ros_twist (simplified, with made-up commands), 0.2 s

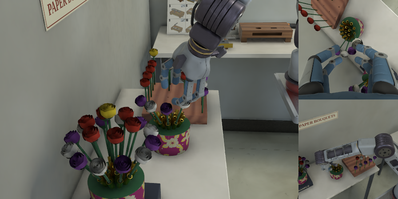R 754 410 194, 37 -35 -86, -54 67 -50, 39, tips 19 -28 146, 18 27 146, -18 25 146, -18 -25 146. Camera 705 1178 575, 14 -87 -47, -99 -13 -5

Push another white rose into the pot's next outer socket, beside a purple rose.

twist: {linear: {x: 0.014, y: -0.020, z: -0.043}, angular: {x: 0.00, y: 0.00, z: 0.00}}
gripper: {position: 0.040}
thumb: {thumb_x: 0.000, thumb_y: 0.000, thumb_z: 0.000}
index: {index_x: 0.000, index_y: 0.000, index_z: 0.000}
middle: {middle_x: 0.000, middle_y: 0.000, middle_z: 0.000}
ring: {ring_x: 0.000, ring_y: 0.000, ring_z: 0.000}
